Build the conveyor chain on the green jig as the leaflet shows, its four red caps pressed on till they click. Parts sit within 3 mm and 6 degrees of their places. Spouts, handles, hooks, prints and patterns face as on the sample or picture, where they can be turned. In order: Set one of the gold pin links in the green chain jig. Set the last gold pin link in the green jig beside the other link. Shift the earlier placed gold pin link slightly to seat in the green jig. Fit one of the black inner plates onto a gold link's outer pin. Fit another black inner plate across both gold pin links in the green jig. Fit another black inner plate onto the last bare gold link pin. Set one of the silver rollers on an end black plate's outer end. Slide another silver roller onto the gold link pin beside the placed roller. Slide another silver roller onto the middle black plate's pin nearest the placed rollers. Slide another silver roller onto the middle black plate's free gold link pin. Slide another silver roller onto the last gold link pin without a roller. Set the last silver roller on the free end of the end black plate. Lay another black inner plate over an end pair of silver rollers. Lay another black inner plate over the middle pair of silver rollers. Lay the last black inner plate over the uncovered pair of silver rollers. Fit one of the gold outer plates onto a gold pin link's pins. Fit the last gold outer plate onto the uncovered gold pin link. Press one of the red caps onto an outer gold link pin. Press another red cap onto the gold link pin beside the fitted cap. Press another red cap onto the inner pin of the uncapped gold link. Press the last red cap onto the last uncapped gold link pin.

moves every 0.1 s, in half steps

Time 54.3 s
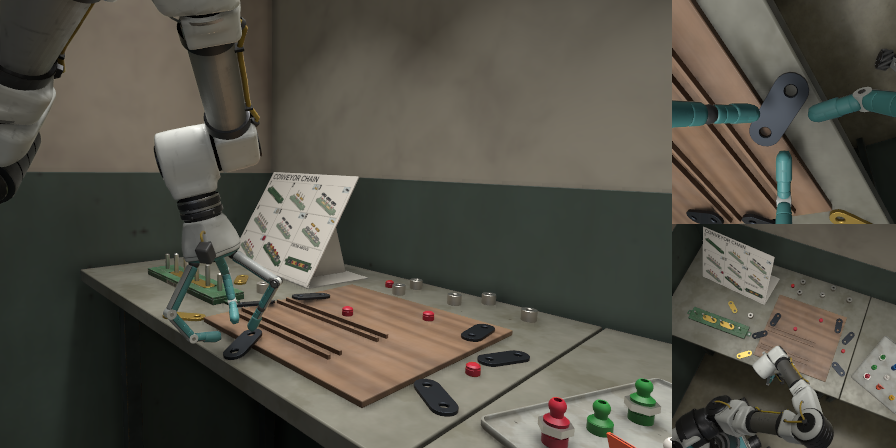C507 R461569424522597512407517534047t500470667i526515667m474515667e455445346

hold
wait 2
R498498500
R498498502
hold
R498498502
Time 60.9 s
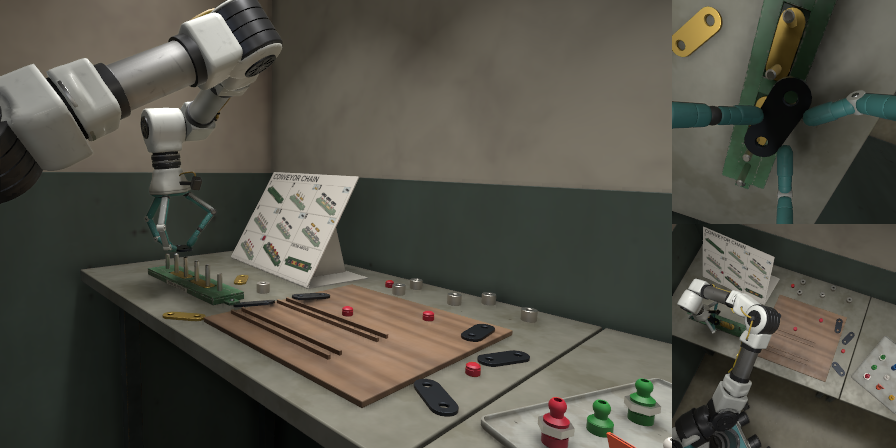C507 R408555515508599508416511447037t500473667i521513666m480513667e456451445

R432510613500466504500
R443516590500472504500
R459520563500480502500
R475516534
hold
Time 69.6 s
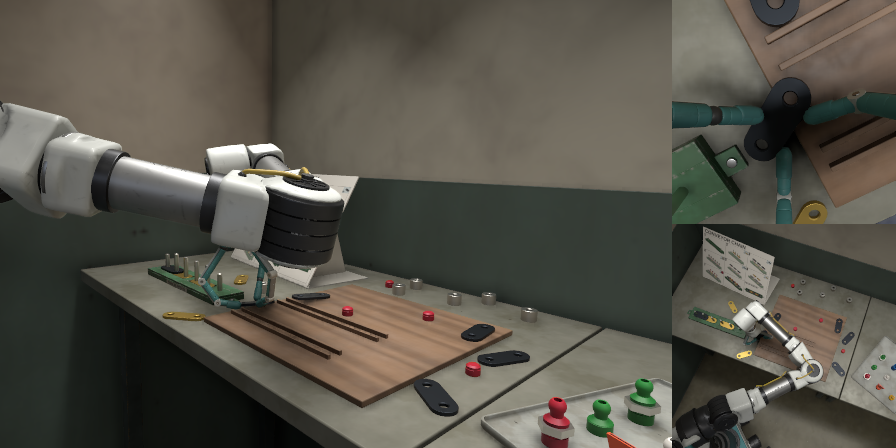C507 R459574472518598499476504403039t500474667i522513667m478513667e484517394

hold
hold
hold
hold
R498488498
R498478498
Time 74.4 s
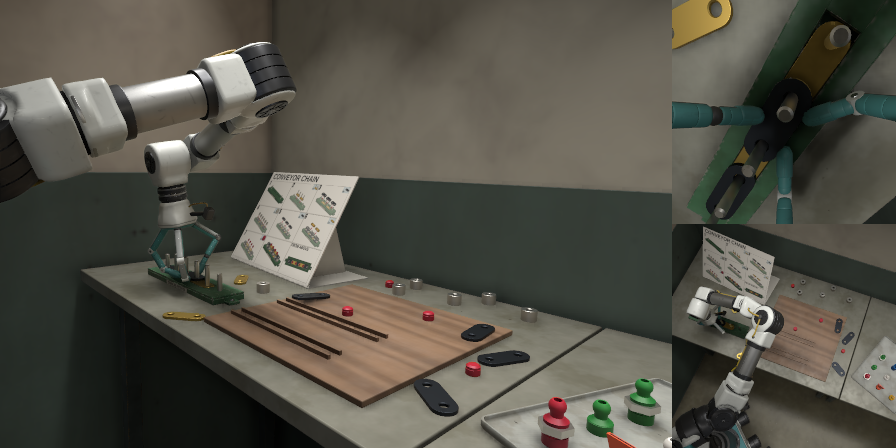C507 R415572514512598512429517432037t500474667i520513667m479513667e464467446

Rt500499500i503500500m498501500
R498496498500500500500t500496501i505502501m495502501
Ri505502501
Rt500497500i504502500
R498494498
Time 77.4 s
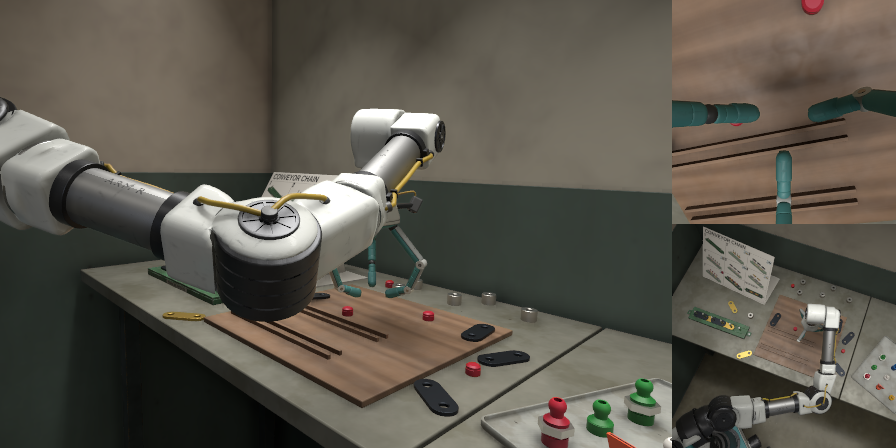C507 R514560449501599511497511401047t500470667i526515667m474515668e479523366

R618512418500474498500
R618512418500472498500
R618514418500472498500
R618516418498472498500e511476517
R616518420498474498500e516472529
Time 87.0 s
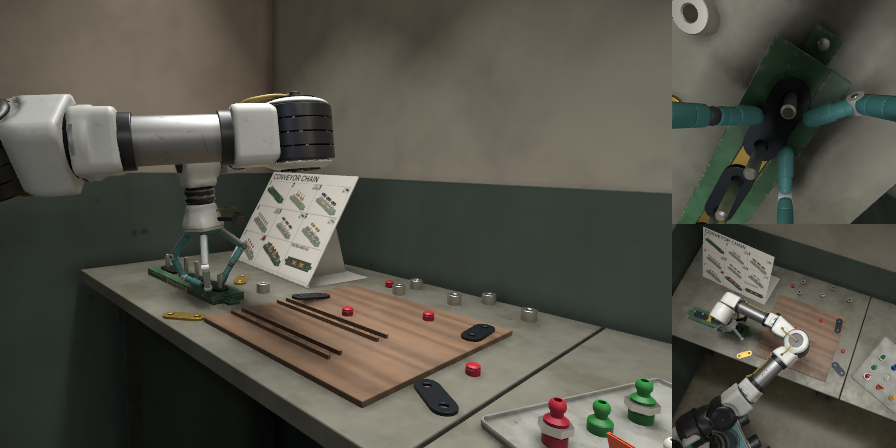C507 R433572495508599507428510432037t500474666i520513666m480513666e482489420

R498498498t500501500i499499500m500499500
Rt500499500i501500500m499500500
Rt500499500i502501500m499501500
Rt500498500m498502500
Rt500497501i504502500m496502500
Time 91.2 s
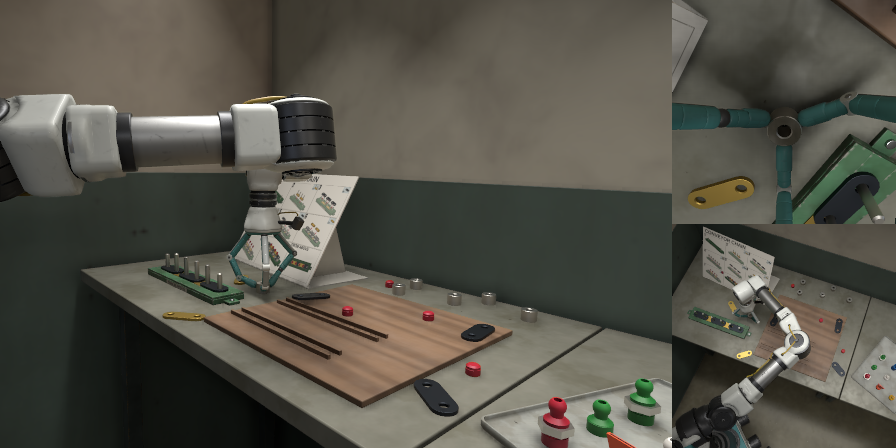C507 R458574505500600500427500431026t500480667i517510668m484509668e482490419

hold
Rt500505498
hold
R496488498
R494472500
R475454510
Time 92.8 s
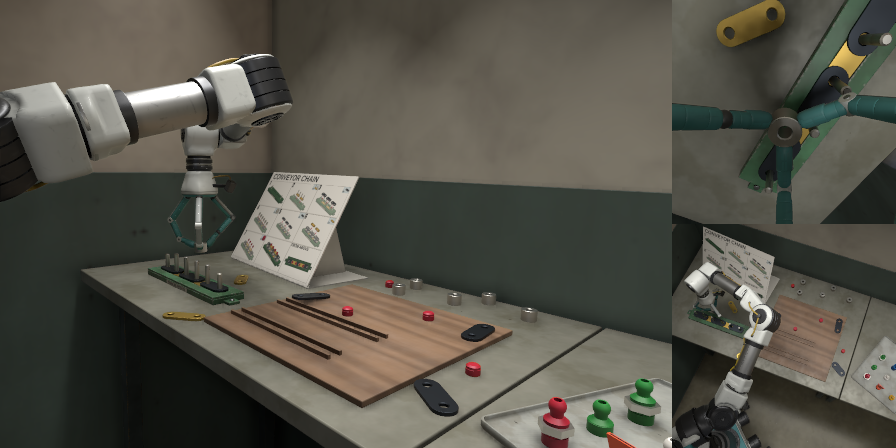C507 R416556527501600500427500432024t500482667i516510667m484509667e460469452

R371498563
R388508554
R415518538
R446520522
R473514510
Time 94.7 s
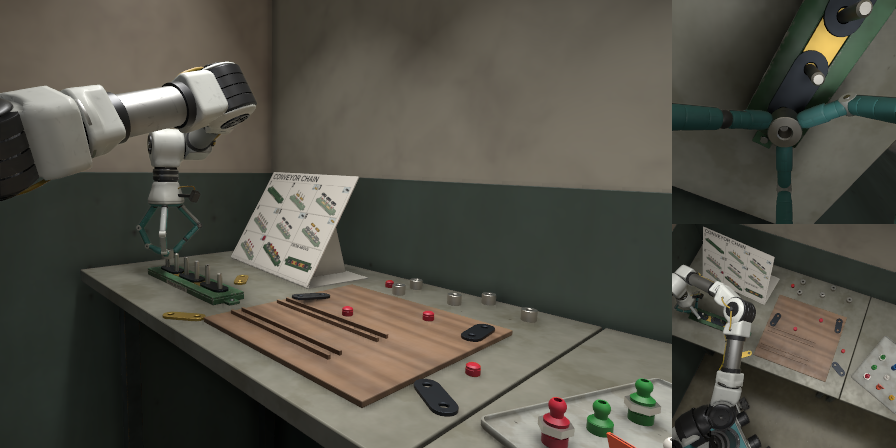C507 R394565538500600500426500432024t500482667i516510667m484509667e444470467

R498538498
R498526496
R498512496
hold
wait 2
R498500498t500503499i496497498m504498498
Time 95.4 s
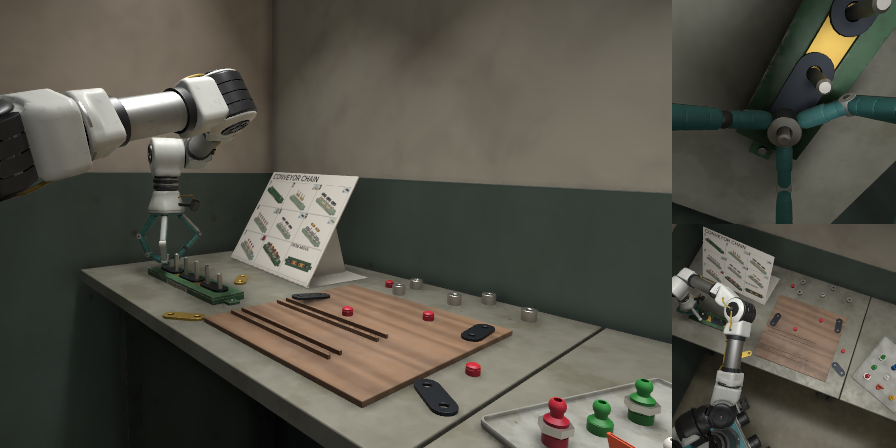C507 R394569538500600500426500432024t500482667i516510667m484509667e444473468

Rt500501500i500500501m501500500
Rt500499500i501500500m499500500
Rt500498500i501501500m499501500
Rt500498500i502501500m498501500
R498496498t500497500i502501500m498501500
R498484498t500493500i506503500m494503500
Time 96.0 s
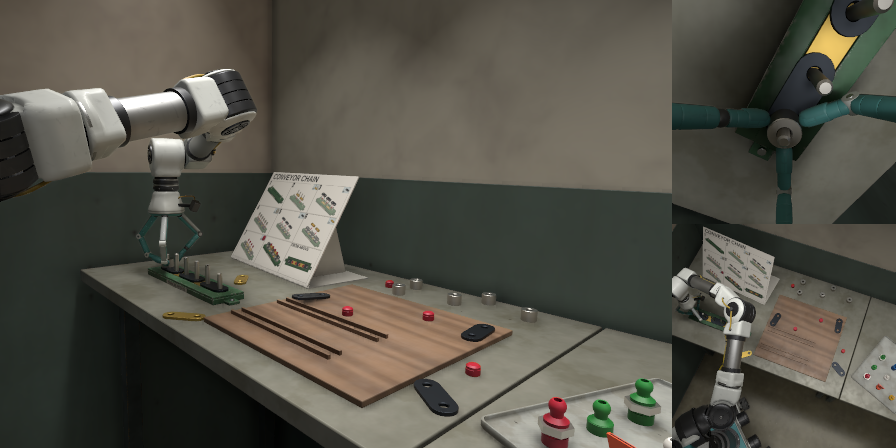C507 R394570538500600500426500432030t500479668i519511667m482511667e444473468

R498468498
R498446498i503502500
R498428498
R498430498
R498442498
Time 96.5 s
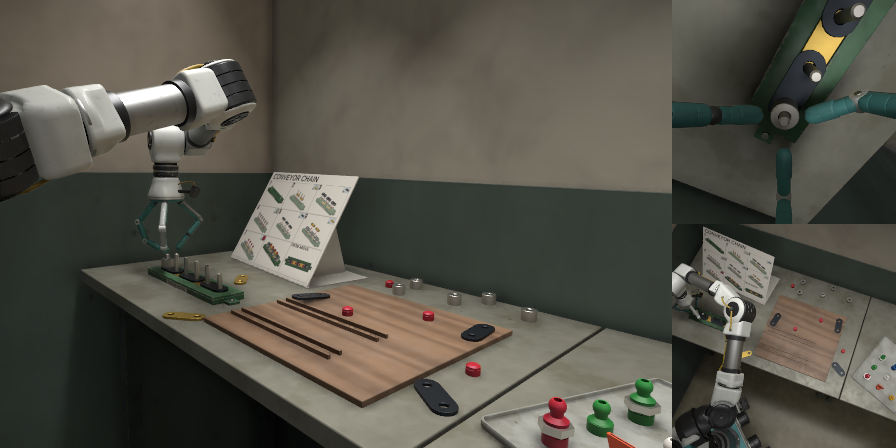C507 R394560538500600500426500432041t500473668i523514667m477513667e444468466

R498464498
hold
hold
hold
hold
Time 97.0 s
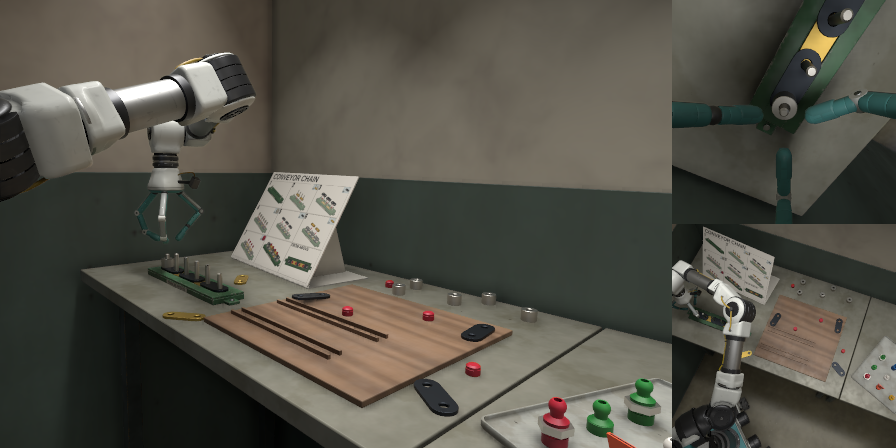C507 R394555538500600500426500432041t500473668i523514667m477513667e444467466

B498497503
B493490510
B485478521
B478467531
B473458540
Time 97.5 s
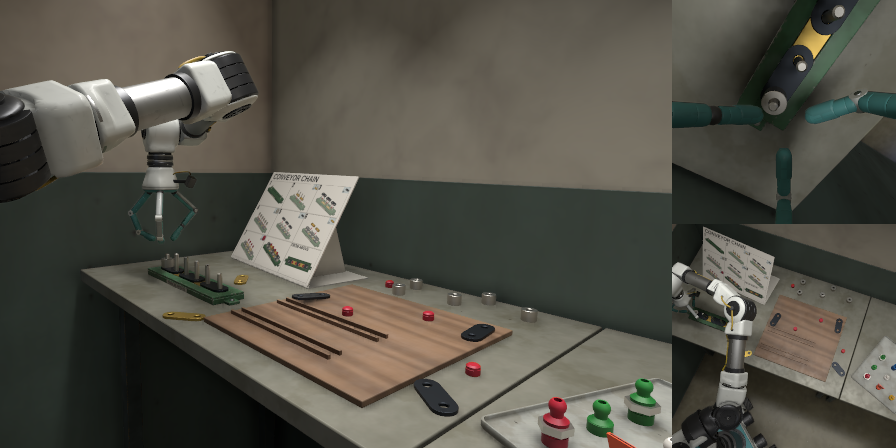C507 R392555536500600500430500428041t500473668i523514667m477513667e448467466

B469452545
B467449549
B467450549
B469453546
B472458541
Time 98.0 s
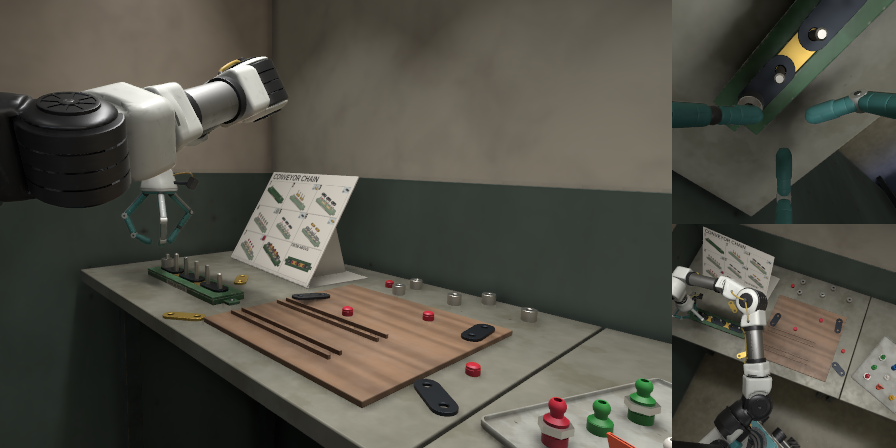C507 R393556528500600500446500416041t500473668i523514667m477513667e459467470

R492496495 B477466534
B484476525
B491487514
hold
hold
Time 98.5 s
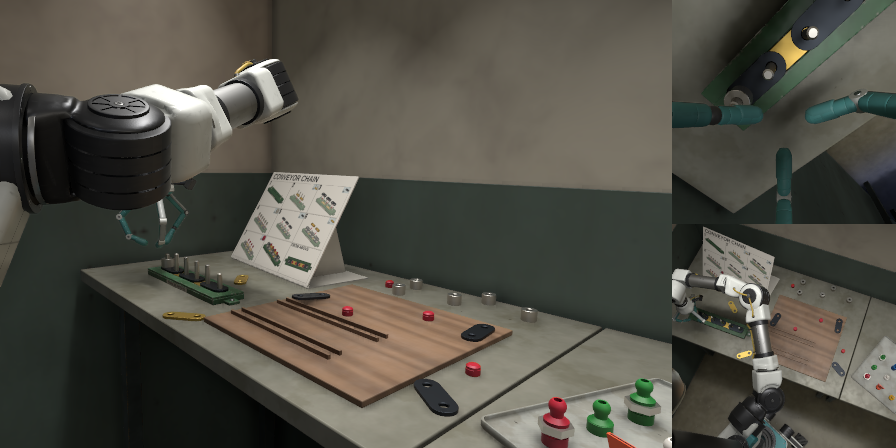C507 R392556525500600500451500413041t500473668i523514667m477513667e461466472

hold
hold
hold
hold
hold
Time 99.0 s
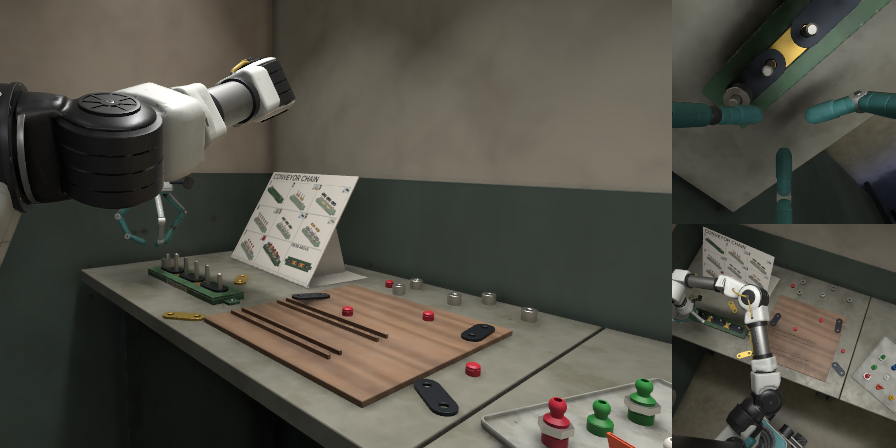C507 R392555525500600500451500413041t500473668i523514667m477513667e462467472

hold
hold
hold
R513488485
R532478470
R564474448
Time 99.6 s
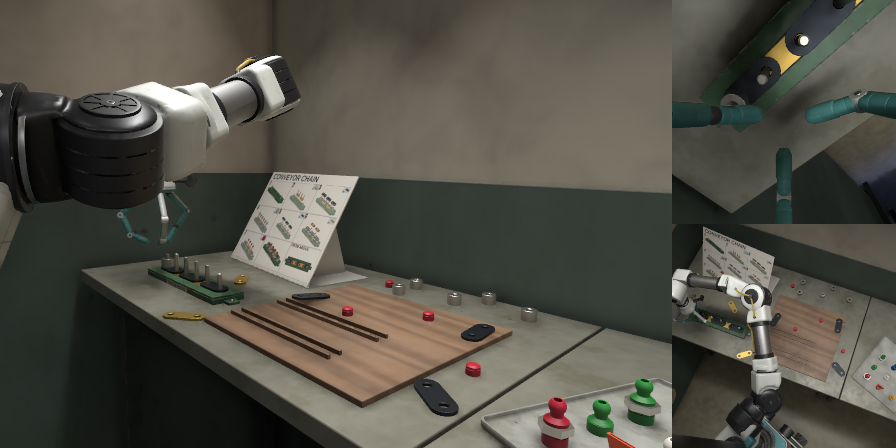C507 R395554523500600500451500413041t500473668i523514667m477513667e465466471

R589478432
R610486422e623512441
R620490420e627524433
R624496423e628538427
R626498427e622550423
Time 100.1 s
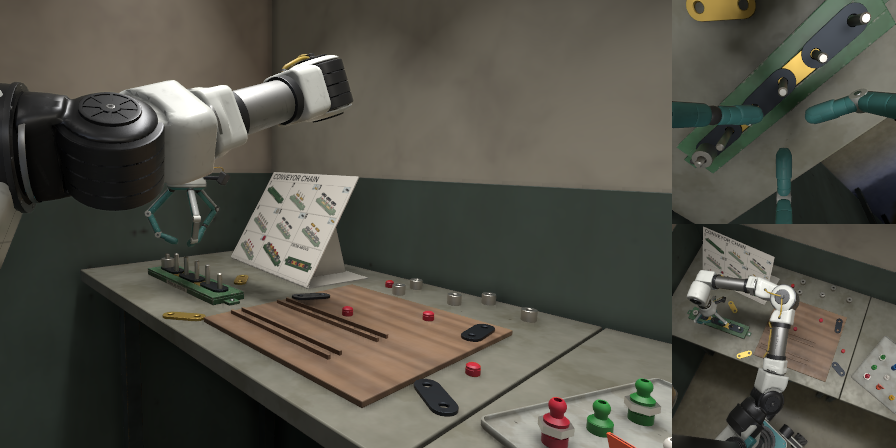C507 R418552508499600501451500413041t500473668i523514667m477513667e488467458

R629502433
R633504439
R636506446
R638506452
R639508460
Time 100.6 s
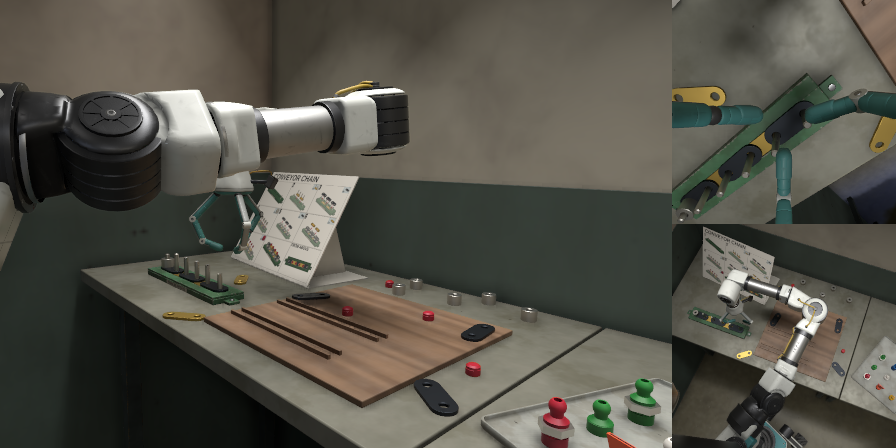C507 R446553497499600500451500413041t500473668i523514667m477513667e511482439

R639510466
R640512476
R642514482
R643514490e525598432
R645516496e519578437
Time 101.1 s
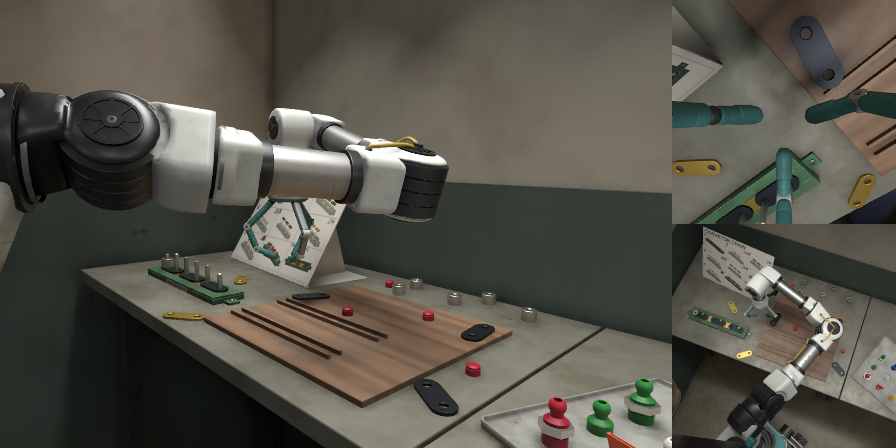C507 R475556493499600500451499413041t500473668i523514667m477513667e522505422

R644516504
R646516510
R643516518
R643518524
R640520532
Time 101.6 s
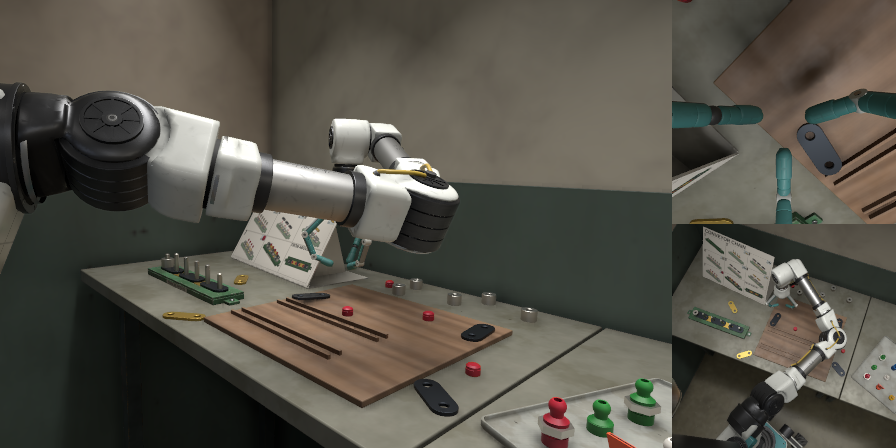C507 R505560497499600499451499413041t500473668i523514667m477513667e524515414

R638524538
R633528542
R623530543
R600532535
R572528527
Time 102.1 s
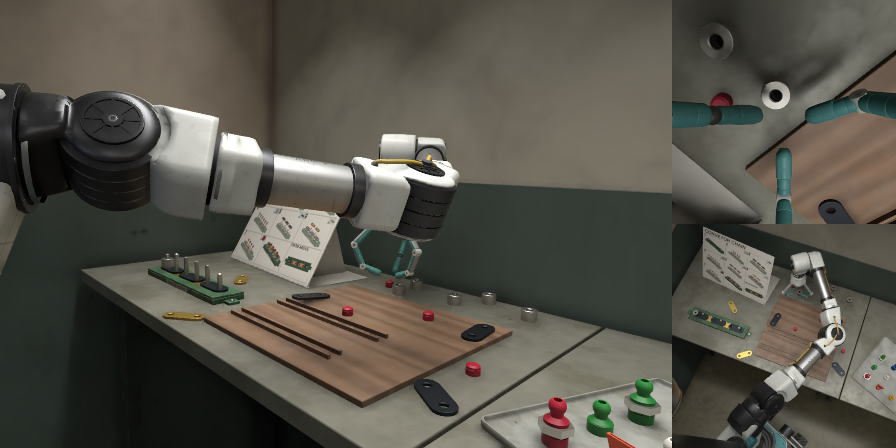C507 R530567505499600499451498413041t500473668i523514667m477513667e523511417

R541520515
hold
hold
R500496498502500498500
hold
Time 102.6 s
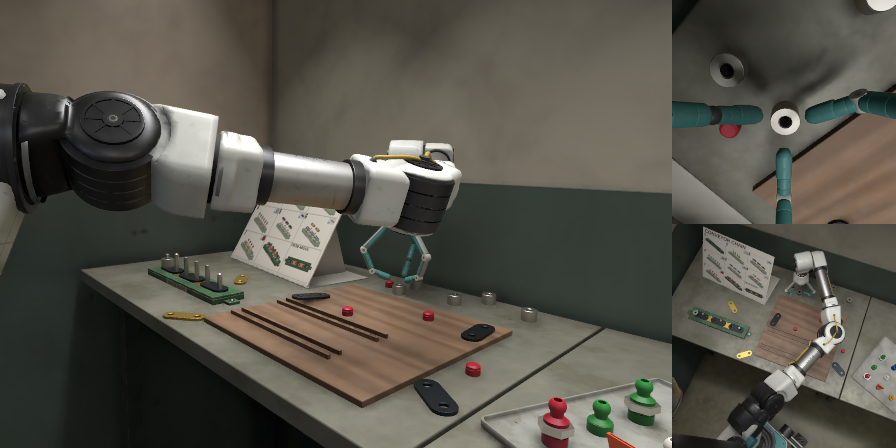C507 R534569507500600500451500413041t500473668i523514667m477513667e523510419

hold
R496510496
R494522496
R494528494
R496526496
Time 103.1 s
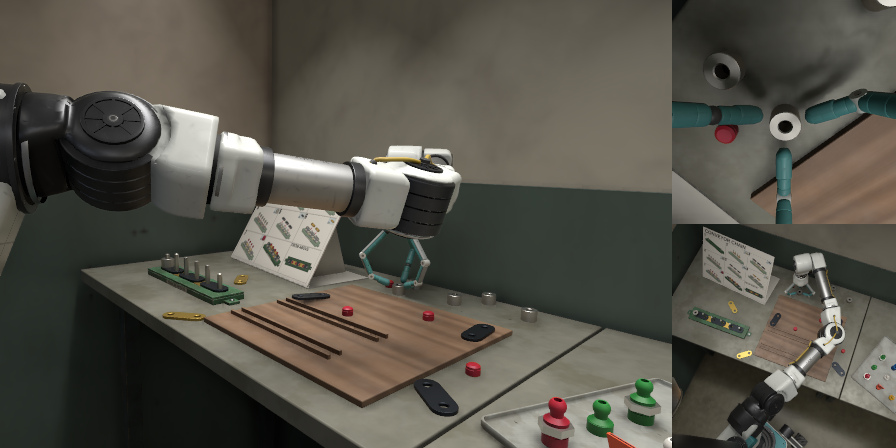C507 R534572507500600500451500413041t500473668i523514667m477513667e523511418

R496516496
hold
hold
R498498496
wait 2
Rt500505500i496497500m504498500
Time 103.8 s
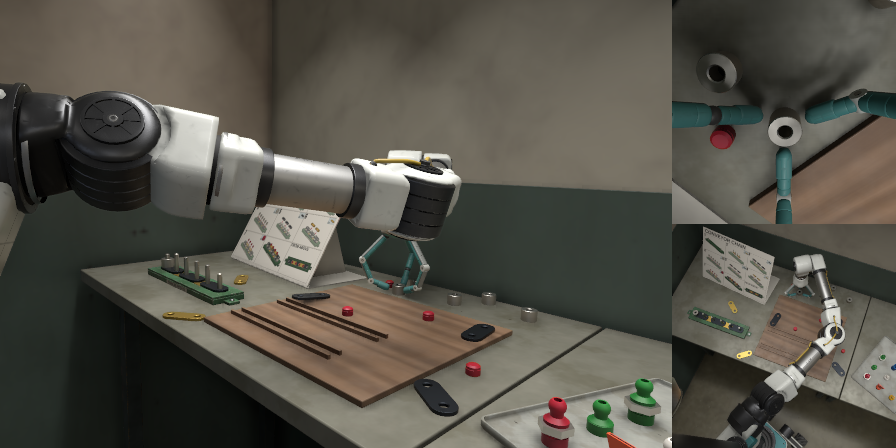C507 R534575507500600500451500413041t500473668i523514667m477513667e523511418

hold
Rt500505500i496497500
Rt500505500i496498500m504498501
Rt500505500i496498500m504498501
Rt500505500i496498500m504498500
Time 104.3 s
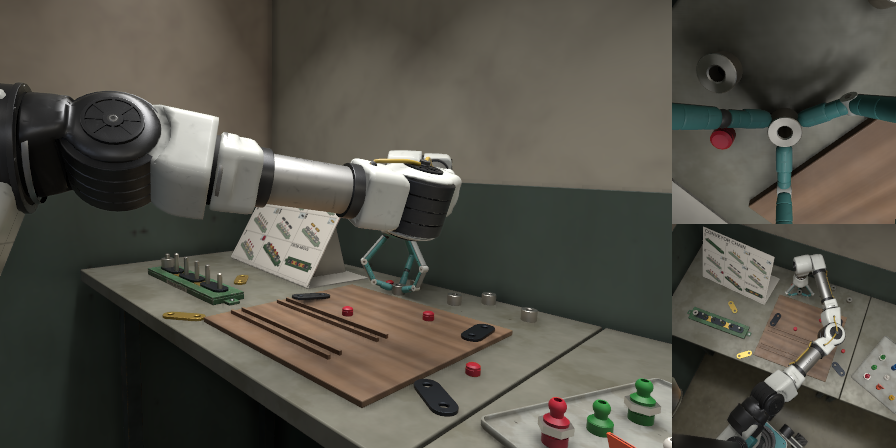C507 R534575507500600500451500413026t500481668i517510668m483510668e523511418

Rt500499500i501500500m505497500
Rt500502498i497498498m503498498
Rt500505497i494496497m505497497
Rt500506497i493497497
hold
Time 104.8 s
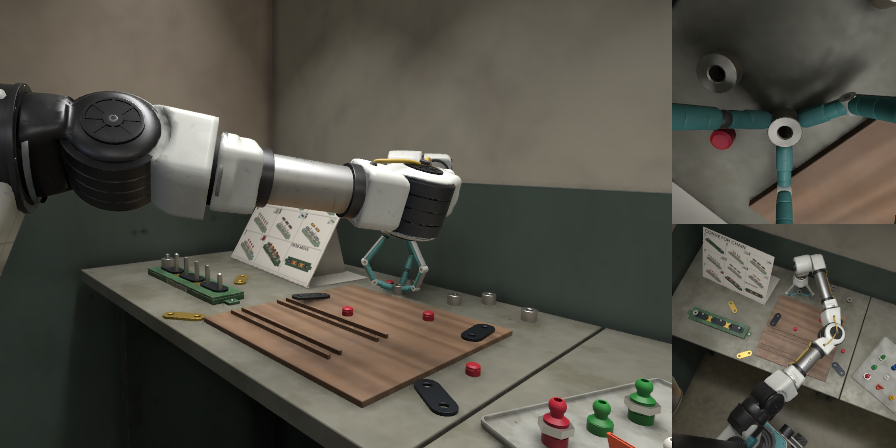C507 R534575507500600500451500413024t500482667i517510667m484509668e523511418

hold
R496488496
R492472493i495496497
R471458486500496500500
R438452471500492500500e503510486
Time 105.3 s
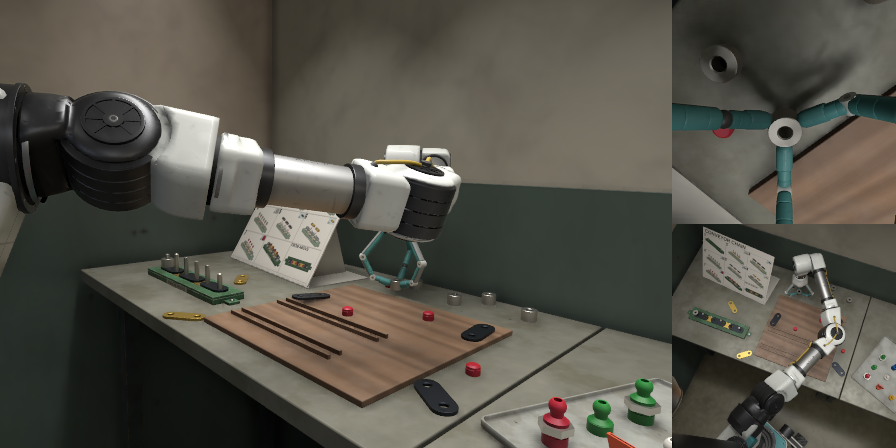C507 R533572506500600500451500413024t500482667i517510667m484510668e523512417

R407452461500486500500e504518478
R385456454500484500500i494496497m505496497e504520478
R373462455500480500500t500505497i493496496m506496496e503512484
R365466456500480500500t500506497i492496496m507495496
R362470462500480502500m507496496
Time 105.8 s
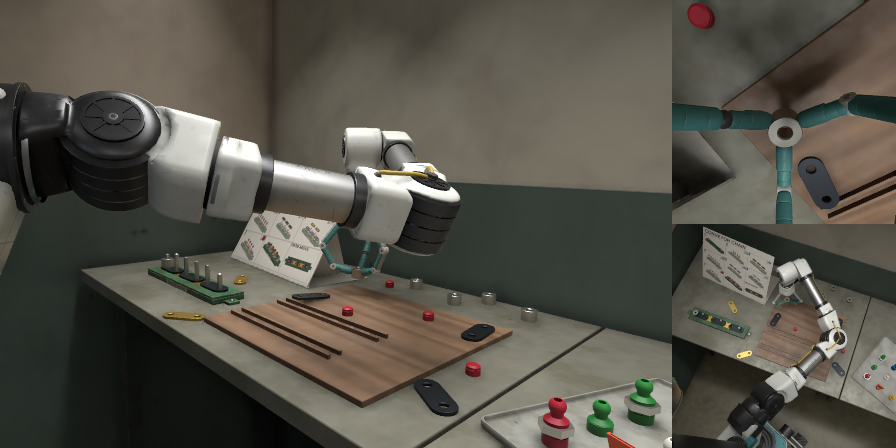C507 R508563498501600501463501407024t500483667i516510667m484509667e524515413

R360472468498480502500
R359474476498478502500
R357474484498478502500
R356476492500478502500
R358478500500478502500
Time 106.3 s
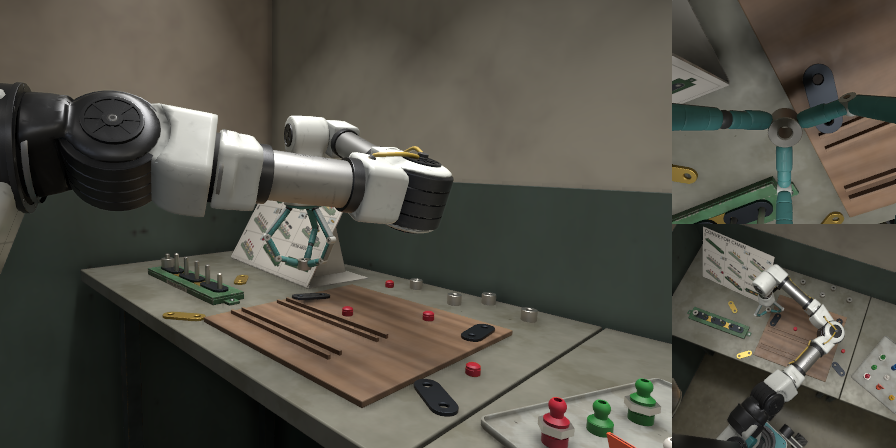C507 R479559495501600500478501403024t500483667i516510667m484509667e523509419

R357480508500478502500
R359480516500478502500
R360482524500478502500
R361484532500478502500e440396588
R363484542500478502500e425400591
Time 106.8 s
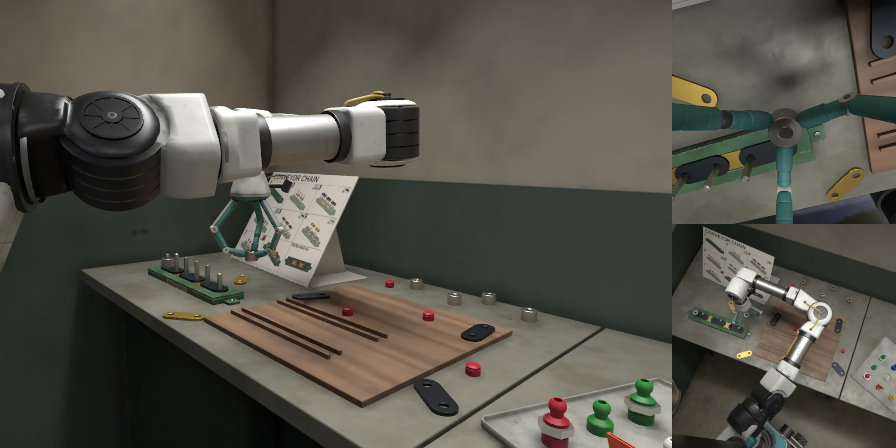C507 R451555500501600500493500400024t500483667i516510667m484509667e515487435

R362486548500476504500e413412592
R366488557500476504500e403424591
R369490563502478502500e398438587
R375492569502480502500e392454584
R376496573502480502500e386470582
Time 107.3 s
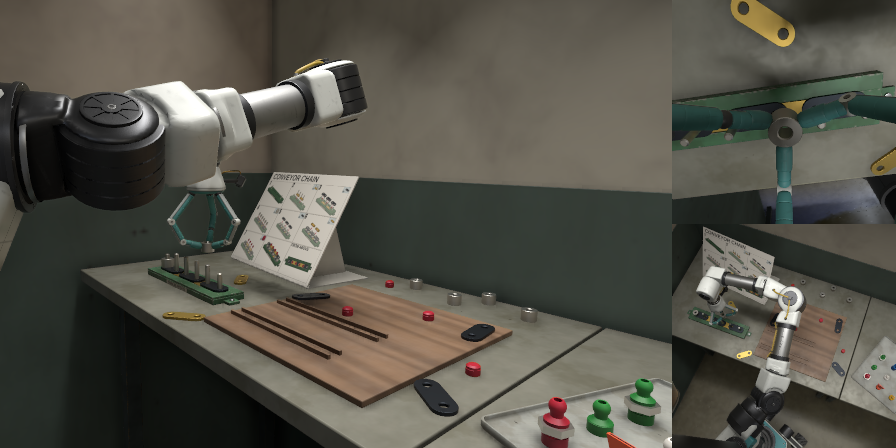C507 R426554511501600500508500400024t500483667i516510667m484509667e494470455

R382500578502480502500
R388504580502480502500
R405510571502482502500
R428516557
R453516537502492500500
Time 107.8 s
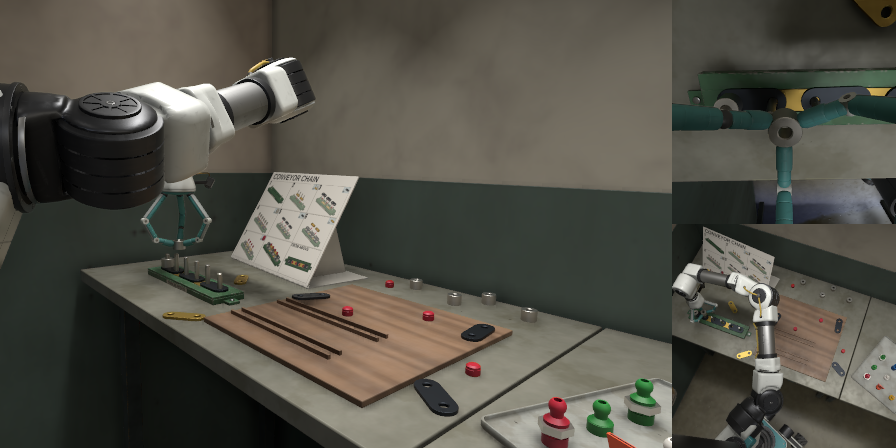C507 R405556527500600499520499402024t500483667i516510667m484509667e471467468

hold
hold
hold
R500498498502500502500
hold
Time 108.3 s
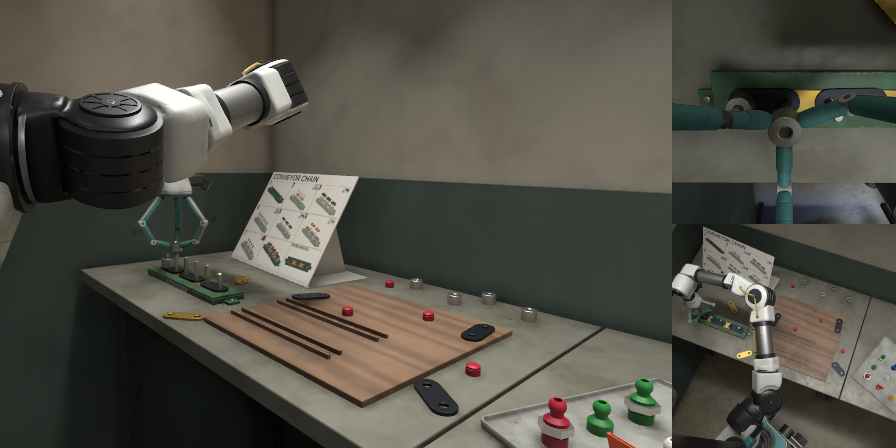C507 R402557529500600500522500402024t500483667i516510667m484509667e468468470

hold
R500502496500500498500
R500508496498500498500
R500520496
R500528496
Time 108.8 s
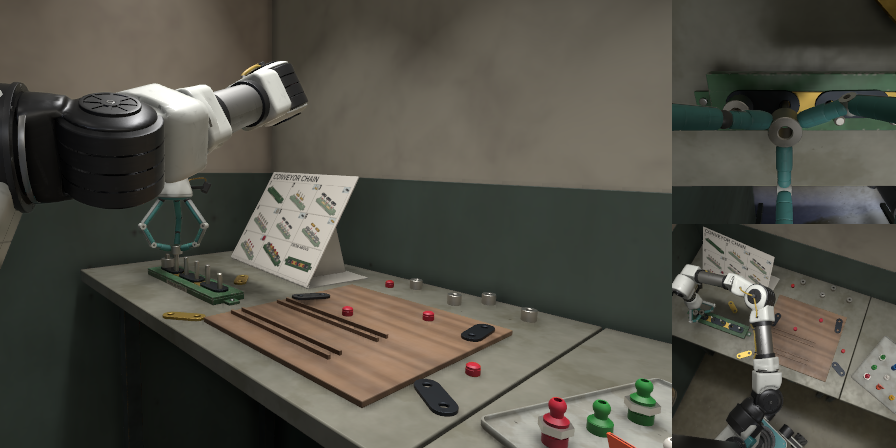C507 R402560529500600499522499402024t500483667i516510667m484509667e468468470

R500536496t500505498i492495496
R498542496e499530510
R498542498
R498538498
R500524498
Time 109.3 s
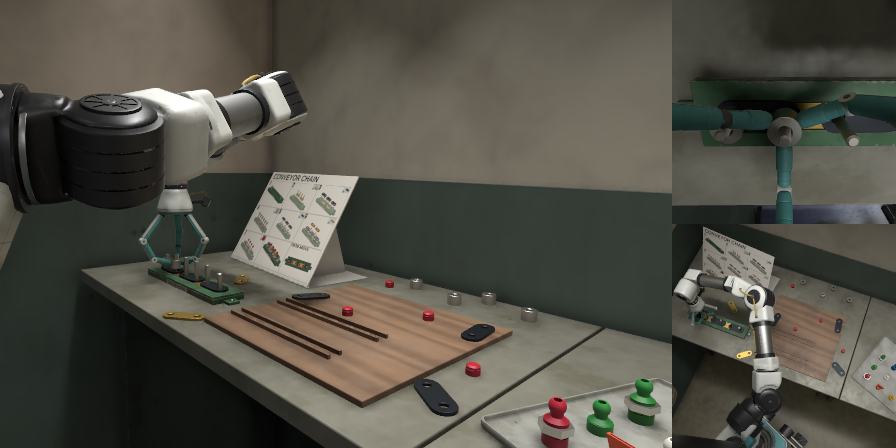C507 R403568529500600499522499402024t500482667i516509667m484509667e467472472

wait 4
R498498496t500503499i496497498m504498498
R498500498t500500501i499500500m501500500
Rt500499500i501500500m499500500
R500498498t500498500i501501500m498501500
Rt500498499i502501500m498501500
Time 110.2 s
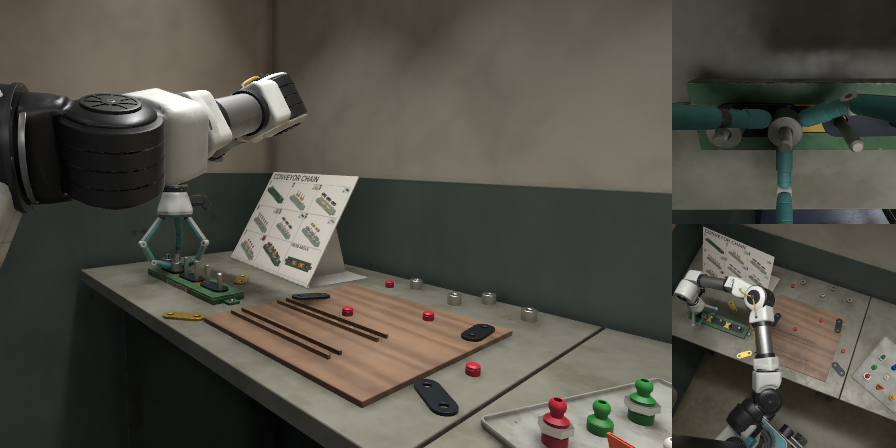C507 R402569529500600499522499402026t500481667i518510667m483510667e467473472

R500494496t500497500i502501500m498501500
R498476496t500494500i505503500m495503500
R502454494500502500500t500494500
R525434484500508500500t500496500m496502500
R554428470500518500500
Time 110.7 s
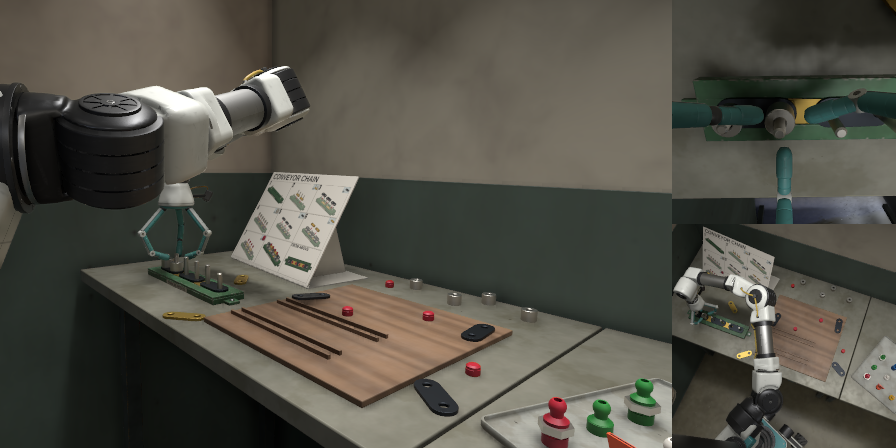C507 R405563528500600499520499402040t500473667i523513667m477513667e469471471

R587442454500528500500
R610462444500534500500e606502441
R623480439500538498500e615518434
R627488439500540498500
R629492439498542498500
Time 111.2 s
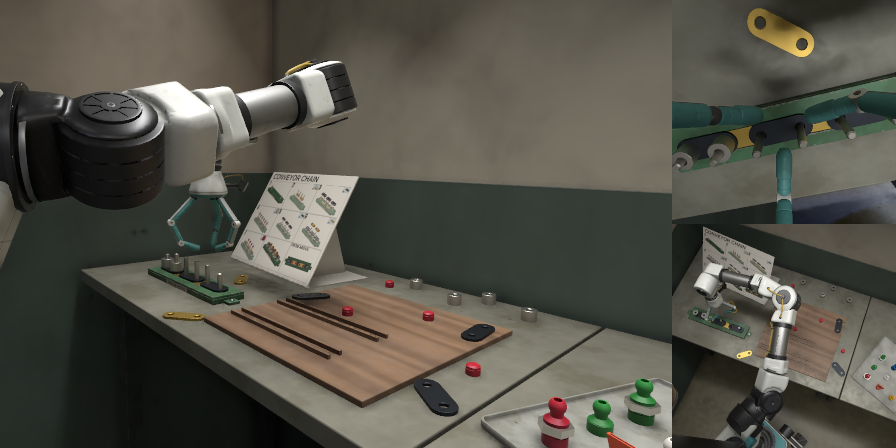C507 R425556519500600500498500400041t500473667i523513667m477514667e490470458

R631494441498542500500
R632496443498542500500
R634498445500540498500
R634500449500540498500
R634502451500542498500
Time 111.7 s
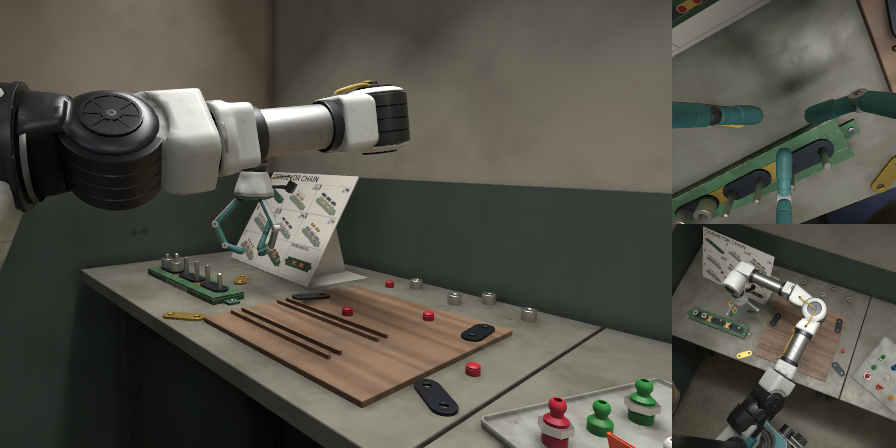C507 R453556508500600500469500405041t500473667i523513667m477514667e511482440

R634502453498542498500
R634504455498542498500
R635504460498542498500
R637506462498542498500e527608428
R639506464500542498500e519594431
